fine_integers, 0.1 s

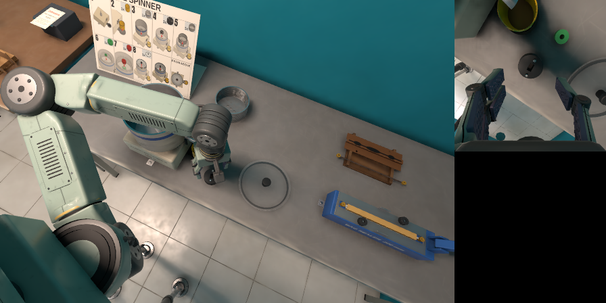R 545 7 105, 0 0 -100, 83 -56 0, 74. Base. Camera 377 -144 726, 35 22 -91, 65 -76 7
54496,679,10486,-27668,-14792,-40,7387,0,0,0

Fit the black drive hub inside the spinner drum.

54497,679,8686,-27716,-14780,-60,7387,-5,1,-1
